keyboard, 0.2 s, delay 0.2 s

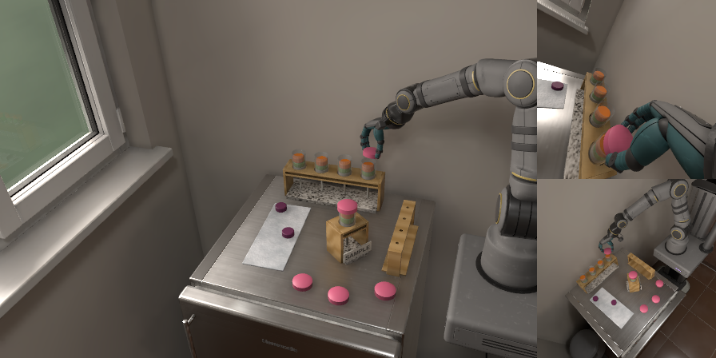R 227 721 1204, -14 99 -7, -44 0 90, 42, tips 13 9 105, 18 63 105, 3 64 105. Base. Camera 906, -5 55 83, 100 8 0

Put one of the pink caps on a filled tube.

> a2 w2 x14
